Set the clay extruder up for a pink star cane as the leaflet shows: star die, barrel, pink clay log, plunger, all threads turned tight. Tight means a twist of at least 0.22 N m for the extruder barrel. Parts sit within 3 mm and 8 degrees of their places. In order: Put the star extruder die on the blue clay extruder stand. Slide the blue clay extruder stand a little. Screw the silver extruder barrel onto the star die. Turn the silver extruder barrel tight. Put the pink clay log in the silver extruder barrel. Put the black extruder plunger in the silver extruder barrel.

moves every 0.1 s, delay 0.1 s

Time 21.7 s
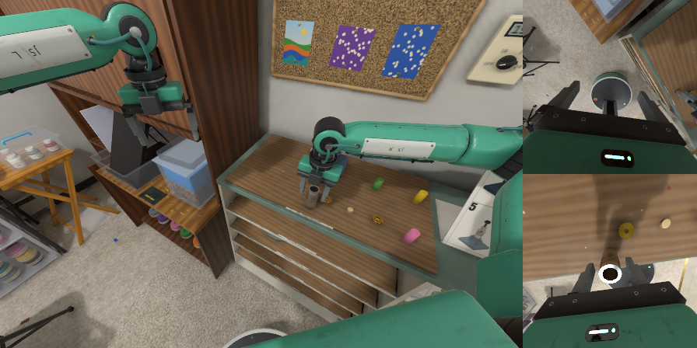C543 R539613348500600500586500450059e628551318 L443562349500600500598500521110e374519287

R500499498500500500460
R500499498500500500460
R500499499500500500460
R500499499500500500490
R499499499500500500490
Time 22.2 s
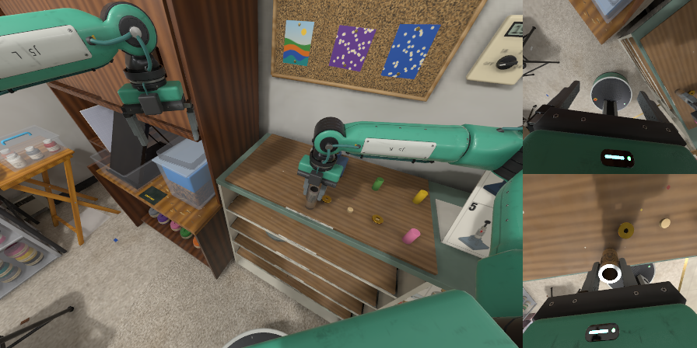C543 R539613347500600500586500450035e628551318 L443562349500600500598500521110e374519287

R499499499500500500490
hold
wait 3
R500489500500499500500
R502478502500497500500
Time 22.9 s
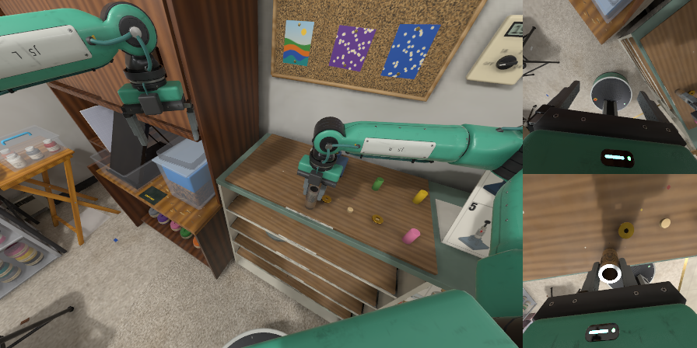C543 R539613348500600500586500450035e628551318 L443562349500600500598500521110e374519287

R508472513501493500500
R516472525500489500500e503491496
R522474536500485500500e503491496
R526478541500483499500
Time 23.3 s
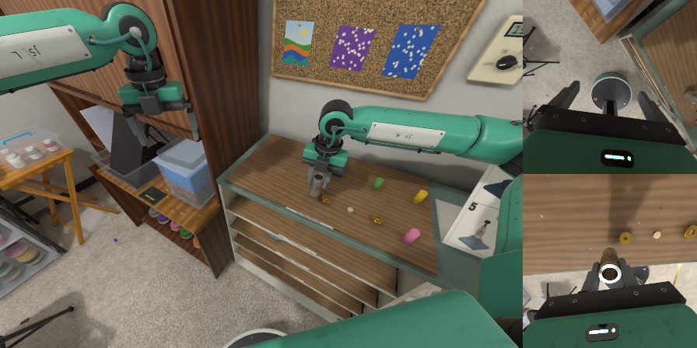C543 R542602354500600500591500459035e629548317 L443562349500600500598500521110e374519287

R527481543500482499500
R528482544500481500500
R528483544501481500500
R528483544501481499500
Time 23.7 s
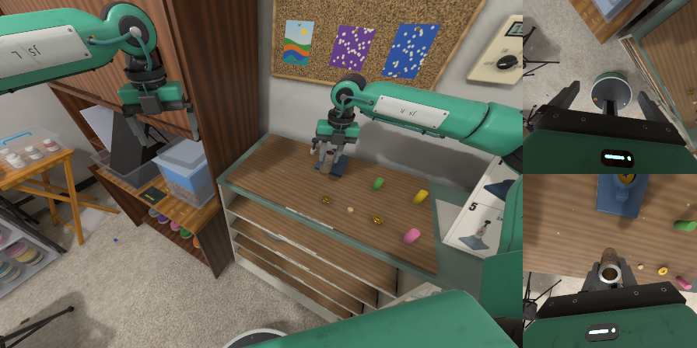C543 R554594373499600499599500485035e629546316 L443562349500600500598500521110e374519287

R528484544501482499500
R527486544500483499500e484493513
R524493539500486499500
R519499532501489499500
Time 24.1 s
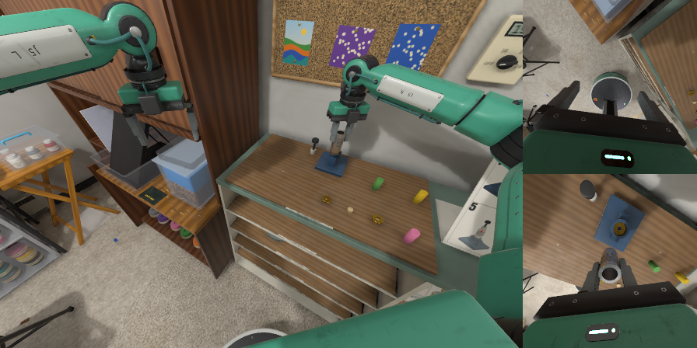C543 R566587393499600499599501513035e625544320 L443562349500600500598500521110e374519287

R512506520501492499500
R505510509501496500500
R501507502
R500501499
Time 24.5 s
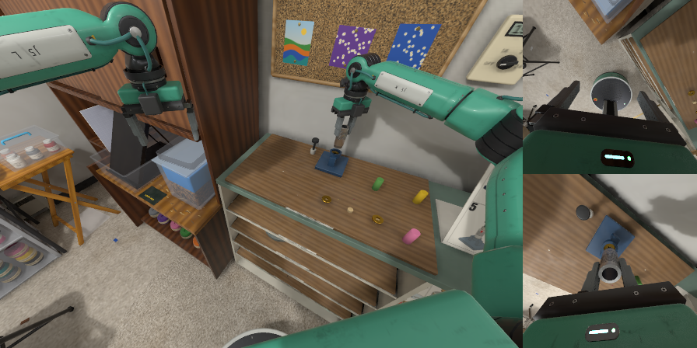C543 R572590403500600500597500525035e621545322 L443562349500600500598500521110e374519287

hold
hold
R498503498
R498508498
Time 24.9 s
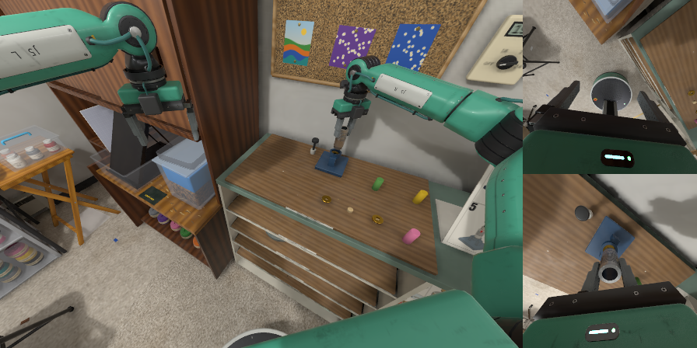C543 R572591403500600500597500525035e621545322 L443562349500600500598500521110e374519287

R499509499
R499506499
R499503498
R499501498
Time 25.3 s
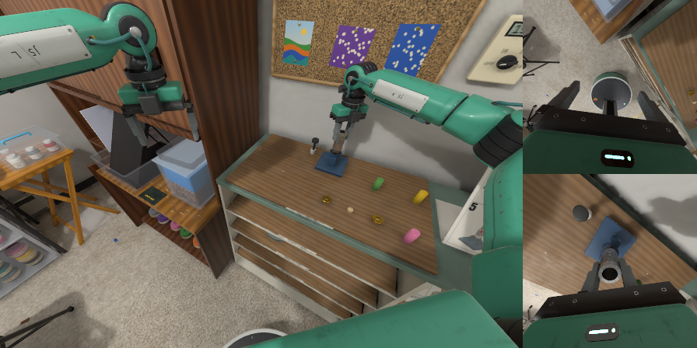C543 R572595403500600500597500525035e621547322 L443562349500600500598500521110e374519287

hold
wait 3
R499499499
R499500498
R500500498
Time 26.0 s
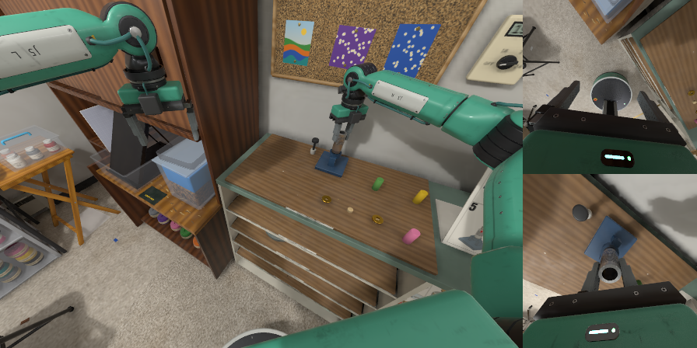C543 R572595403500600500597500525035e622547323 L443562349500600500598500521110e374519287

R500500499
R499501499
R499501499
R499498499
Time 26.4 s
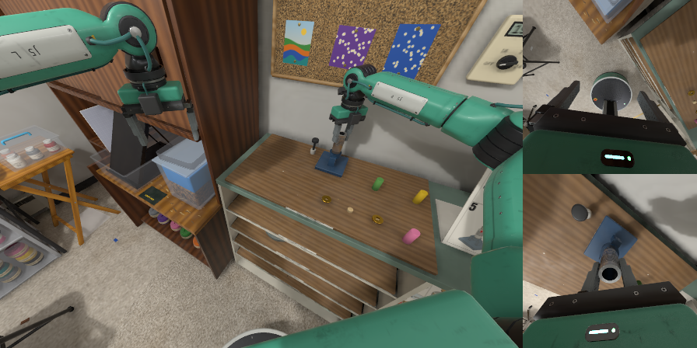C543 R572596403499600500597501525035e622548322 L443562349500600500598500521110e374519287

hold
hold
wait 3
R499498499500502499500
R499499499500512499500
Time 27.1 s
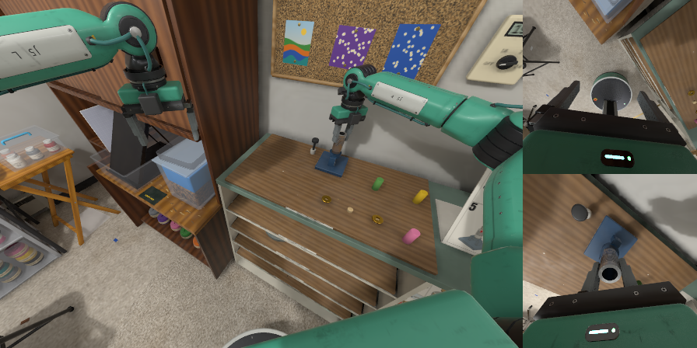C543 R572596403499600500597501524035e622548322 L443562349500600500598500521110e374519287

R499500499501524499500
R499501499501535499500
R499501499501542499500
R499501499501545499500
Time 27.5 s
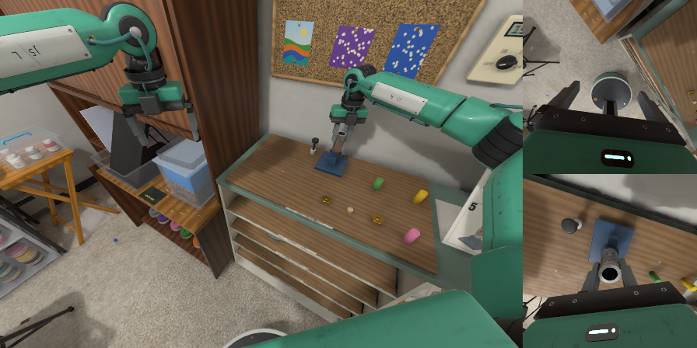C543 R572596403499600500599501483035e622548323 L443562349500600500598500521110e374519287

R498500499501546499500
R498500499501546499500
R498500499501546499500
R498500499501546499500
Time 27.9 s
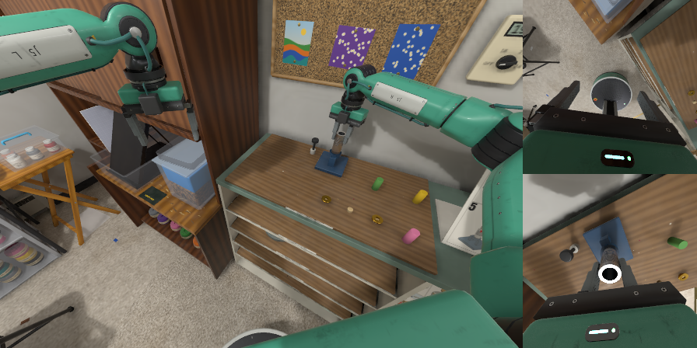C543 R572596403499600500565500424035e622548323 L443562349500600500598500521110e374519287

R498499500501545499500
R498500500501546499500
R498500500501546499500
R498500500501546499500
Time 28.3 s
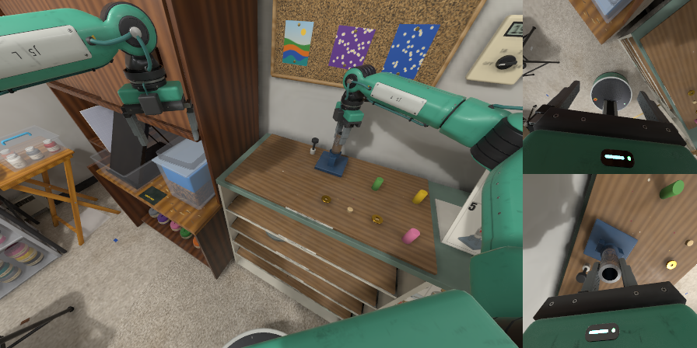C543 R572596403499600500502500400035e621549323 L443562349500600500598500521110e374519287

R498500500501545499500
R498500500501544499500
R499500500501539499500
R499500500501531499500
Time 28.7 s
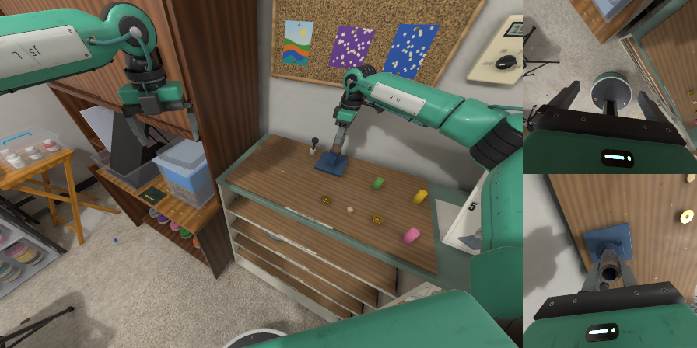C543 R572596403499600500439499420035e621549323 L443562349500600500598500521110e374520287

R499500500501518499500
hold
hold
R499499499500500500500
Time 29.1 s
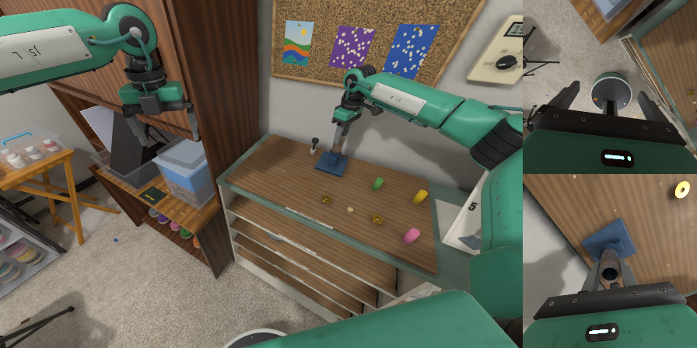C543 R572596403499600499423499436035e621549323 L443562349500600500598500521110e374520287

hold
hold
hold
R499498499
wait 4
R499500500501488499511
R499501501500473499500
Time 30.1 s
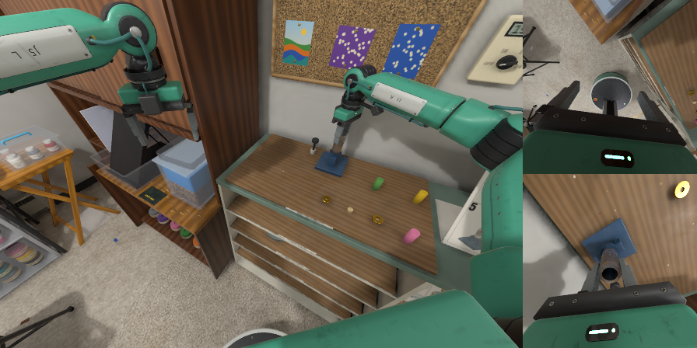C543 R572596403499600500425499434036e622549323 L443562349500600500598500521110e374519287

R498501500500460499500
R499500499500451500500
R500499498499447500500
R500499498499447500500
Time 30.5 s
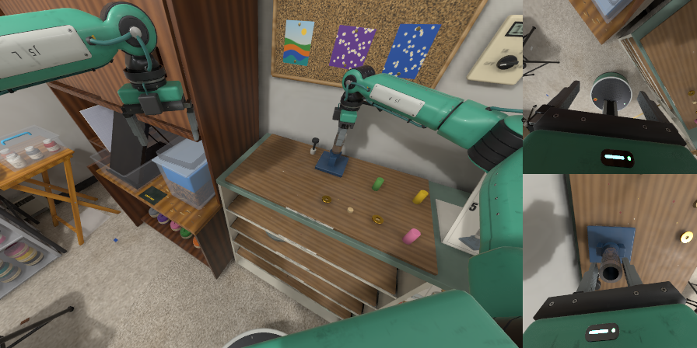C543 R572597403500600500479500402046e621550323 L443562349500600500598500521110e374519287

R499499499500446500500e498499501
R499499499500446500500
R499498499499447500500
R499498499499446500500
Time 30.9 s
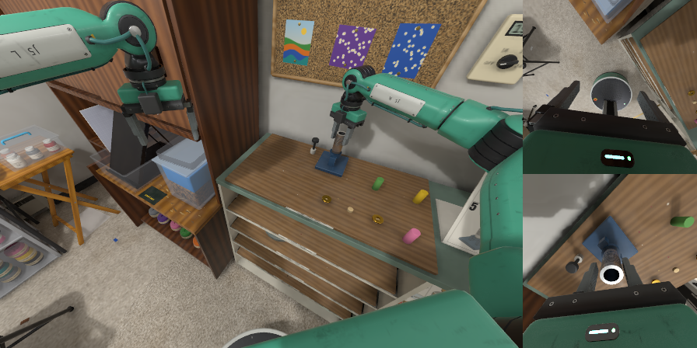C543 R572597403500600500557500418046e621550323 L443562349500600500598500521110e374519287

R500499499500446500500
R500499498500448500500
R499499498500456500500
R499498499500468500483
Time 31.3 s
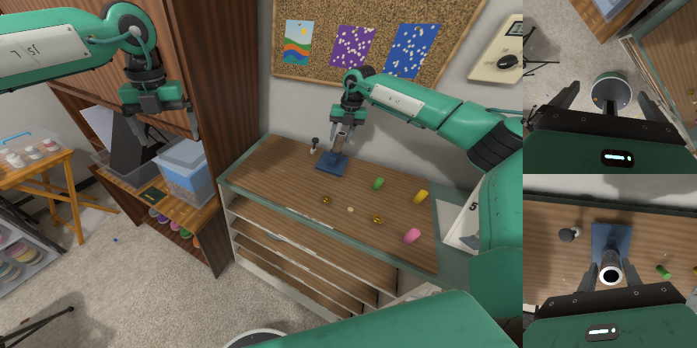C543 R572597403500600500598500482046e621551323 L443562349500600500598500521110e374519287

R499498499500483500500
R499499499500497499500
R499499499500512499500e496497503
R499499499500525500500
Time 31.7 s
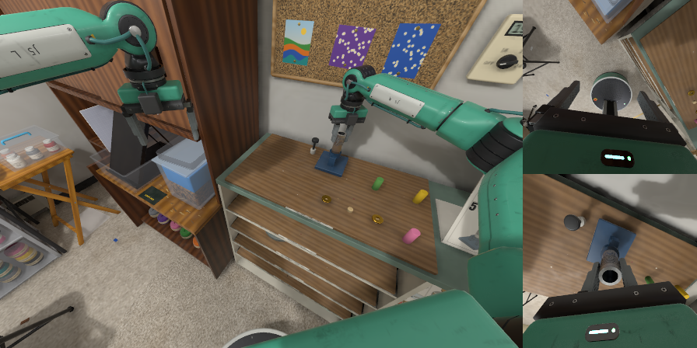C543 R572597403500600500600500501035e621551323 L443562349500600500598500521110e374519287

R499499499500539499493
R499499499500549499504
R498499499501553499500
R498499499501554499500e497498502
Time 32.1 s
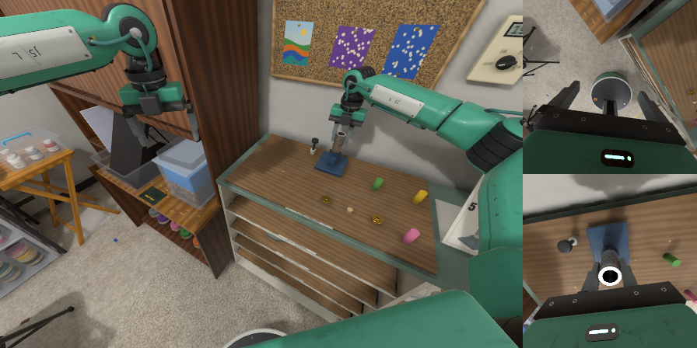C543 R572597403500600500582500442035e621551323 L443562349500600500598500521110e374520287

R498499499501555499500
R497499499501555500500
R497499500501554500500
R497499500501553500500e497497502
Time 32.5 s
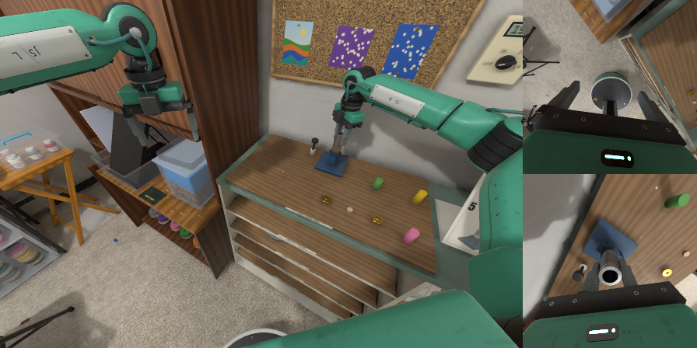C543 R572597403500600500513500401035e621551323 L443562349500600500598500521110e374520287

R497499500501554500500
R497499500501553500500
R498499501501544500500
R498499501501533499500
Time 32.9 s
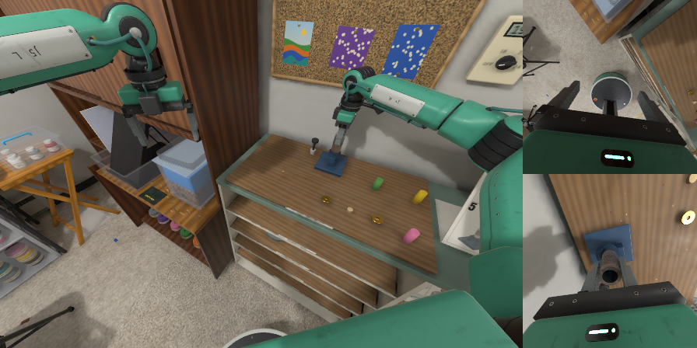C543 R572597403500600499440499420035e621550323 L443562349500600500598500521110e374520287

R498499501501518499500
hold
R499499500501501500500
hold
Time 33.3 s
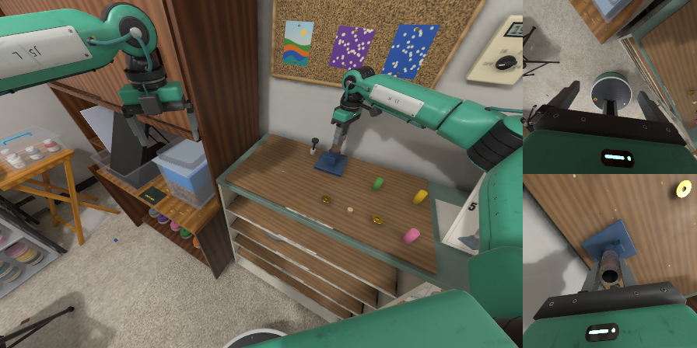C543 R572597403500600499423499436035e621550323 L443562349500600500598500521110e374520287

R499499499500500500500
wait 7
R499499499500498500511
R499498499501488500500
R499498500501475500500
R500498499500461500500
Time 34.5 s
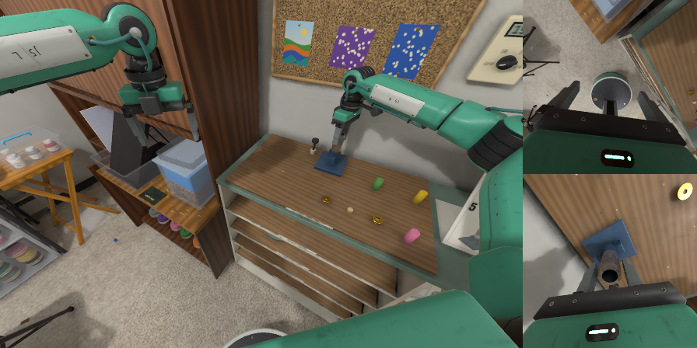C543 R572597403500600500428500430046e621550323 L443562349500600500598500521110e374519287

R500498499499451499500
R500497499499447500500
R499498499500446500500
R499498499500446500500
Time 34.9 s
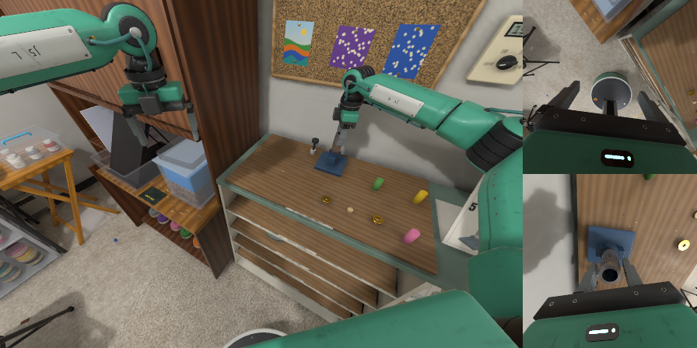C543 R572597403500600500489500401046e621551323 L443562349500600500598500521110e374519287

R499498498499446500500e497498502
R499499498499446500500
R500499499500446500500
R500499499500446500500
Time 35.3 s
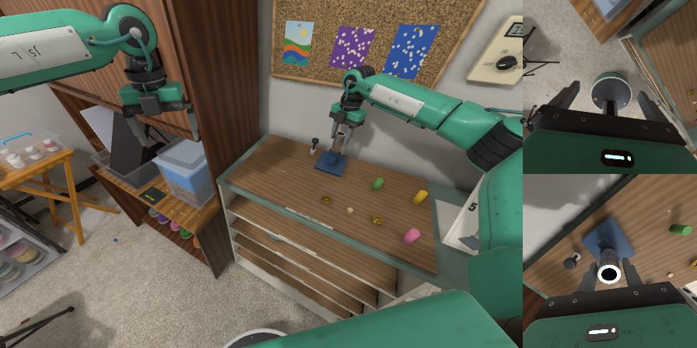C543 R572597403500600500565500424046e621551323 L443562349500600500598500521110e374520287

R499498499499448500500
R499498499499456500500
R499499499500467500483
R500499498500483500500
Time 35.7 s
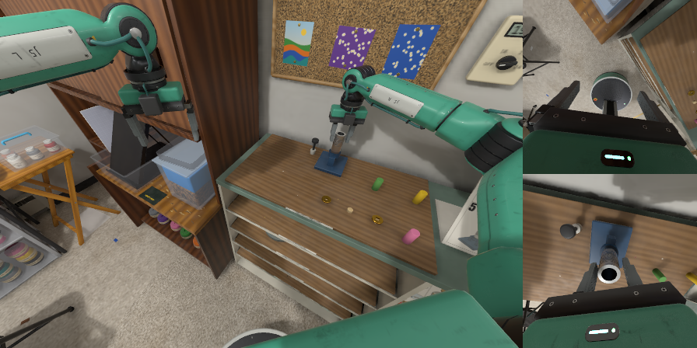C543 R572597403500600500599500490046e621552323 L443562349500600500598500521110e374520287

R500499498500497500500
R500499498500512499500
R500499498500526499500e496497503
R500499498500540499494
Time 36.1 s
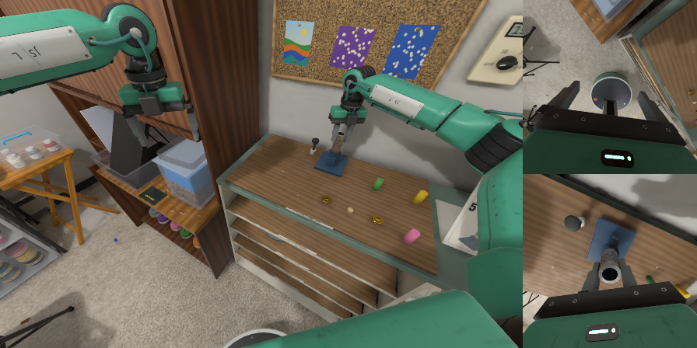C543 R572597403500600500600500497034e621552323 L443563349500600500598500521110e374520287

R500499498501549499500
R500499498501553499500
R500499498500555499500
R500499498500555499500e496497503
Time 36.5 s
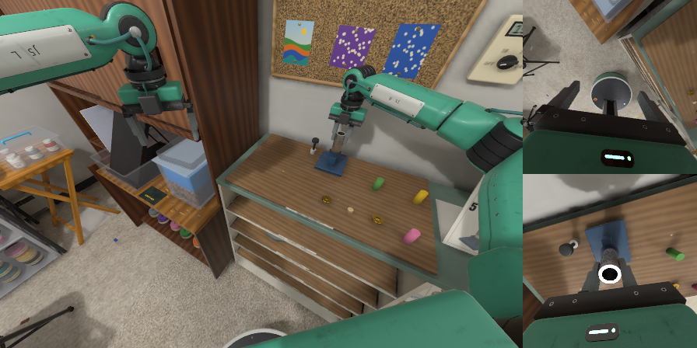C543 R572597403499600500576500435034e621551323 L443562349500600500598500521110e374519287

R500499498501555499500
R500499498501555499500
R500499498500555499500
R500499498501554499500
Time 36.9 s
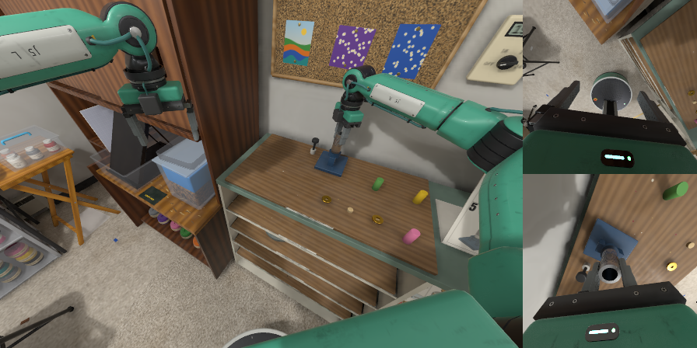C543 R572597403500600500503500400034e621551323 L443562349500600500598500521110e374519287

R500499498501552499500
R500499498501544499500e498497501
R500499498501533499500
R500499498500518499500
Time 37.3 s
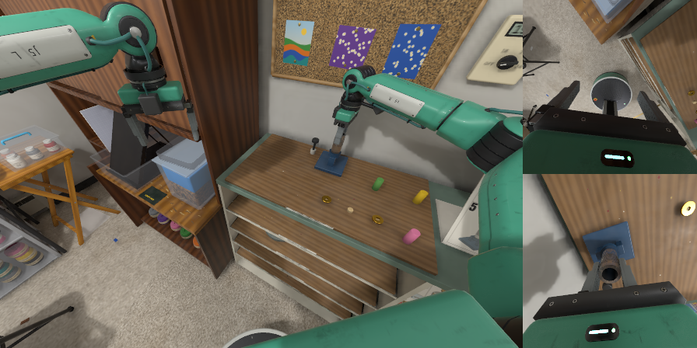C543 R572597403499600500434499425034e621550323 L443562349500600500598500521110e374519287

R500499498500506499500
hold
hold
R501499498500487499511
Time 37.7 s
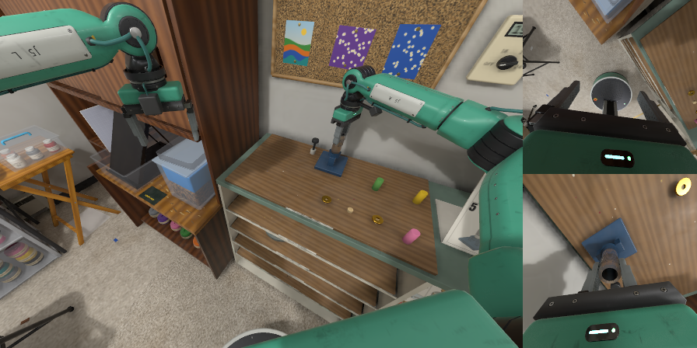C543 R572597403499600500423499437034e621550323 L443562349500600500598500521110e374519287

R501499498500473499500
R501499498500460500500
R500499498500450500500
R499499498500446500500
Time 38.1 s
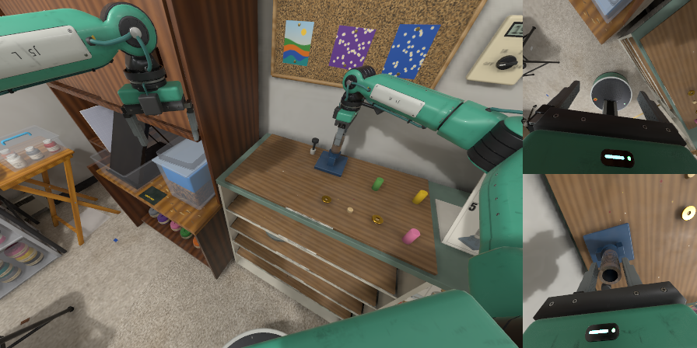C543 R572597403500600500450500413045e622551323 L443562349500600500598500521110e374519287

R499498498500446500500
R500498499500446500500e497499503
R499498499499446500500
R499498499499445500500
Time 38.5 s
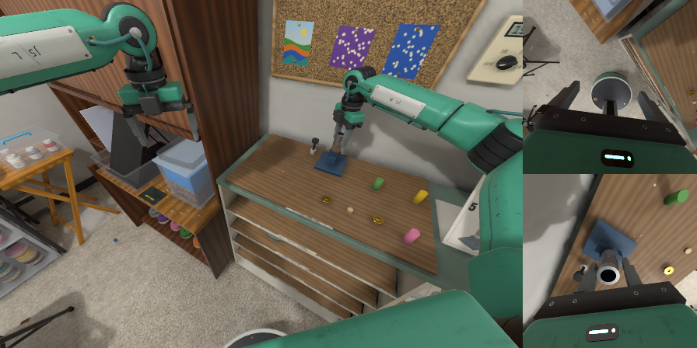C543 R572597403500600500529500404045e622551323 L443563349500600500598500521110e374520287

R499499498500445500500
R500499499500446500500
R500499499500448500500
R499499499500456500500e497498502
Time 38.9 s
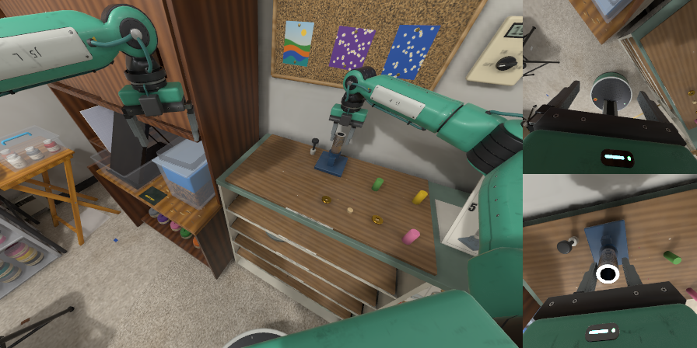C543 R572597403500600500590500457045e622552323 L443563349500600500598500521110e374520287

R499499498500467499484
R499498498500482499500
R499498499500497500500
R500498499500513500500
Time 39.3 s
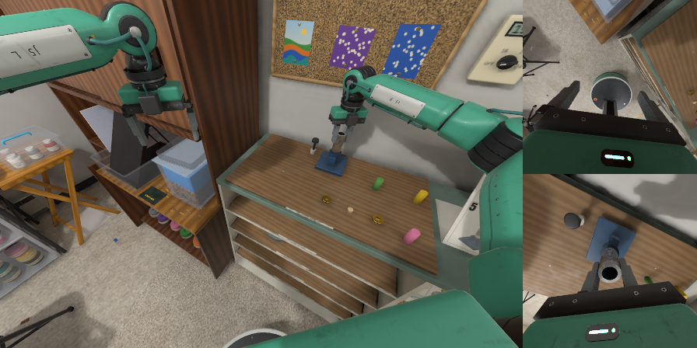C543 R572597403500600500600500506035e622551323 L443562349500600500598500521110e374519287

R500498499500526499500
R500498499500539499493
R501499499500550499504
R501499499500555499500
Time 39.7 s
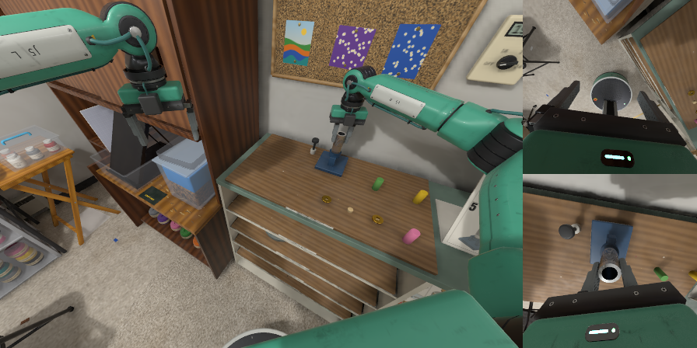C543 R572597403499600500596501471035e622551323 L443562349500600500598500521110e374519287

R501499499501555499500e498497501
R501498499501555499500
R502498498500555499500
R502498498501555499500
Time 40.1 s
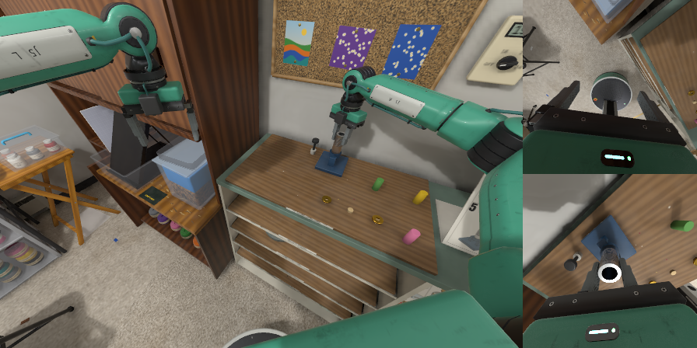C543 R572597403500600500544500410035e622551323 L443562349500600500598500521110e374520287

R502498498501555499500
R502498497501555500500e498498502
R501498497501554500500
R501498497501545499500
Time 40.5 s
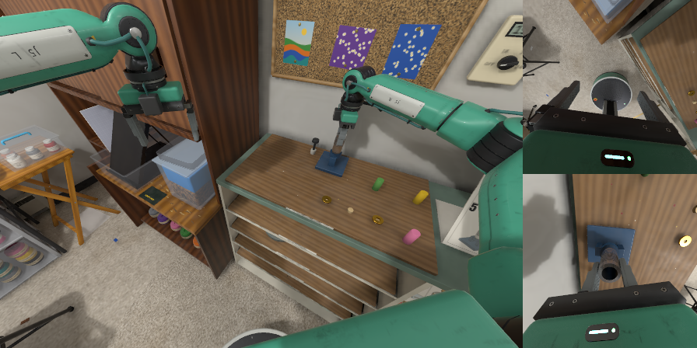C543 R572597403500600500464500407035e622551323 L443562348500600500598500521110e374519287

R500498497501533499500
R500498497501518499500
R500498497500507499500
hold
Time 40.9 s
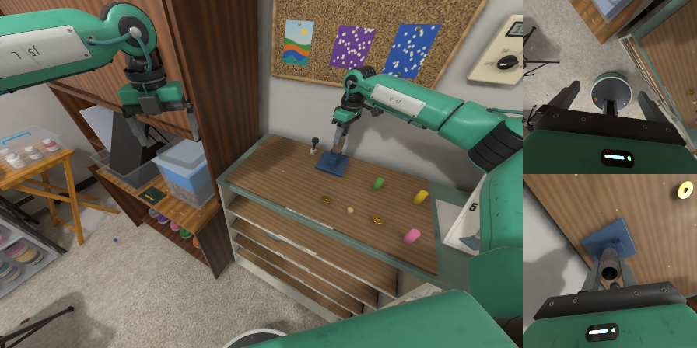C543 R572597403499600500424499435035e622551322 L443562348500600500598500521110e374519286

hold
R499498498500500500500
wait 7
R499498498500498500510
R499498498500487499500
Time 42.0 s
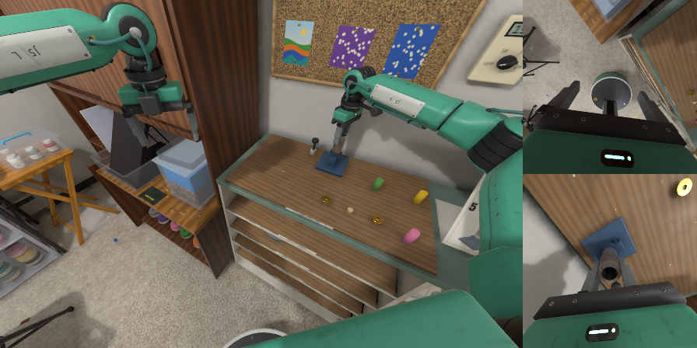C543 R572597403499600500423499437035e622551323 L443562349500600500598500521110e374519287

R499498497500474499500
R499499497500461500500
R499499498500451500500
R499499499500446500500
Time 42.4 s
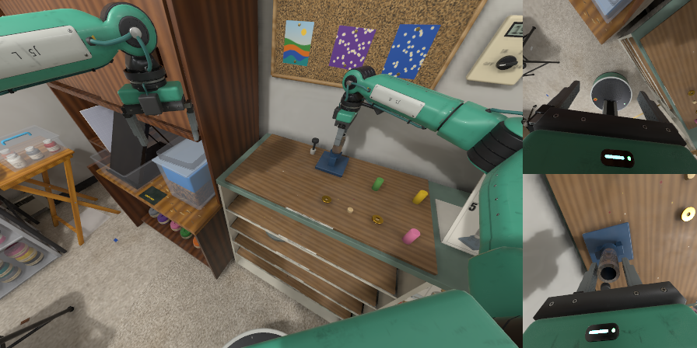C543 R572597403500600500451500413045e622551323 L443562349500600500598500521110e374519287

R499499499499445500500
R500498499499446500500
R499498499499445500500e497499502
R499499498499445500500
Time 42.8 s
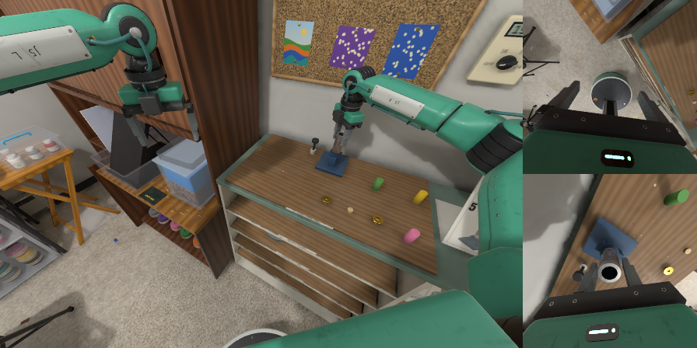C543 R572597403500600500530500405045e622552323 L443562349500600500598500521110e374520287

R499499498500445500500
R500499499500446500500
R500499499499448500500
R499499499499456500500
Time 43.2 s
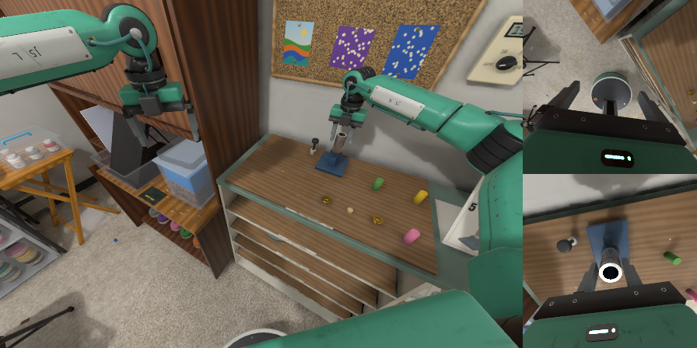C543 R572597403500600500591500458045e622552323 L443563349500600500598500521110e374520287

R499498499500467500484e498498501
R499498498500482500500
R498498498500496500500
R498498498500512500500
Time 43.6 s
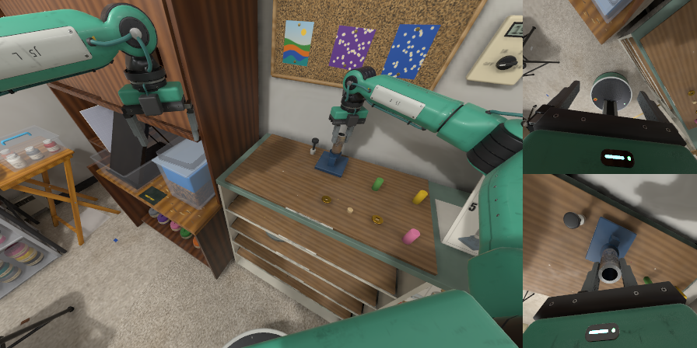C543 R572598403500600500600500507035e622552323 L443563349500600500598500521110e374520287

R499498498500526500493
R499498498500540499504
R499498498501550499500
R499498498501554499500
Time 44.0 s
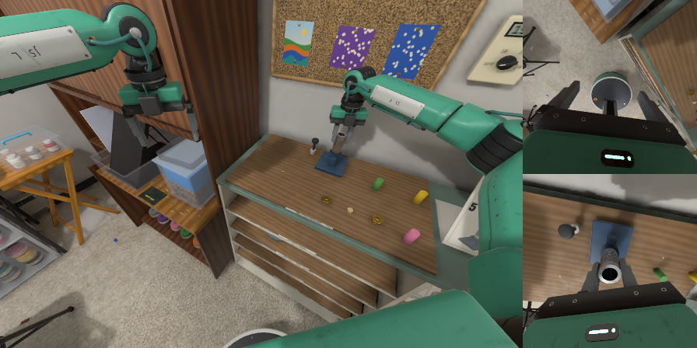C543 R572598403500600500596500472035e622552323 L443562349500600500598500521110e374520287

R499498498501555499500e497497502
R499498498501555499500
R499498498501554499500
R499498498501554500500
